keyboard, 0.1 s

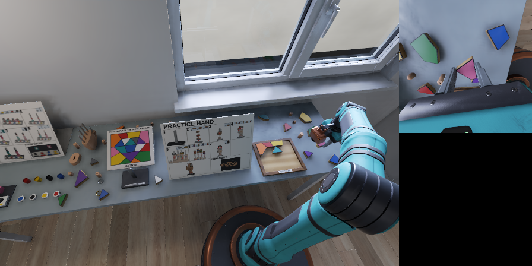R 656 826 532, 0 100 0, 29 0 -96, 43. Camera 898, 1 82 58, 100 -1 0

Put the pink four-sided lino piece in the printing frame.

> a19 r1 s5 e7 x3
